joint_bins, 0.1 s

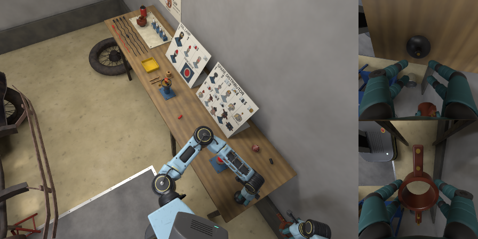R joints 110 40 -122 90 106 -72 44, 534 -211 109, 0 0 -100, 100 0 0, 58, tips 19 -37 131, 19 37 131, -19 40 131, -19 -39 131. L joints 96 27 -103 103 93 -67 -95, 454 11 98, 3 -21 -98, 98 18 0, 38, tips 18 27 131, 19 -27 131, -19 -27 131, -19 27 131. Torso joints 727. Base. Camera 62 67 1219, 24 42 -87, 87 -50 0

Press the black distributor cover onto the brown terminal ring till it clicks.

128 128 128 128 128 128 128 98 128 128 128 128 128 128 128 128 128 128 128 128 127 128 128 127 128 128 128 86 128 128 128 128 128 128 128 128 128 128 128 128 128 128 128 128
